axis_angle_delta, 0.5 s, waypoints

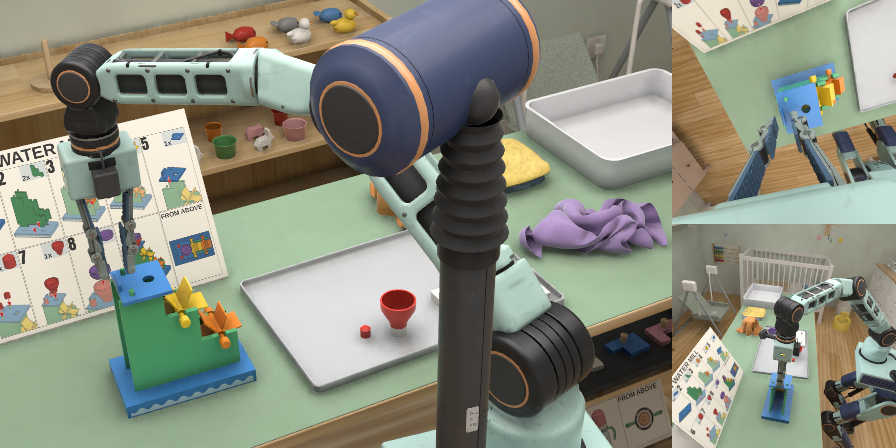R 445 440 239, -1 1 -100, 10 -100 -1, 24. Base. Camera -823 464 1070, 81 -22 -54, -29 -96 -3

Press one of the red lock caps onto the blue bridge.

position: -0.4 -8.2 1.0; rotation: -0.01 -0.01 -1.00 17.1
base: 0.0 0.0 0.0
